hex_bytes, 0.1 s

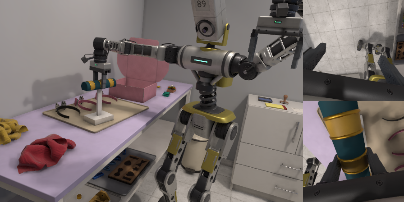R -241 301 1200, 1 100 -1, -78 1 63, 49. L 357 57 702, 0 100 0, -74 0 67, 110. Base. Camera 498, 3 29 96, 100 -9 0

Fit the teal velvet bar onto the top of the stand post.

80080183A800800800A3F800800800800800800000800800800
